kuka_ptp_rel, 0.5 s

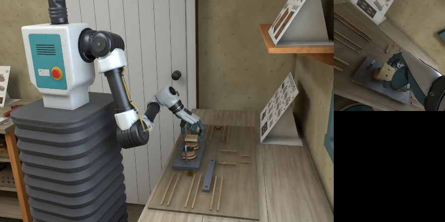R joints -14 18 116 -19 -98 84, 293 -405 890, 0 0 -100, 14 -99 0, 51, tips 15 14 124, 24 80 125, 6 80 125, -10 43 56, -22 42 51. Torso joints 440. Base. Camera -1020 -837 1486, 87 37 -32, 37 -93 -4

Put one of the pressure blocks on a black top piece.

PTP_REL {A1 0.02, A2 -0.06, A3 -0.17, A4 -0.05, A5 0.16, A6 0.02}
GRIP(50.7)
SET_thumb({thumb_x -1.5, thumb_y -16.2, thumb_z 2.0})
SET_index({index_x 0.5, index_y 8.9, index_z 1.1})
SET_middle({middle_x 0.5, middle_y 8.1, middle_z 1.3})
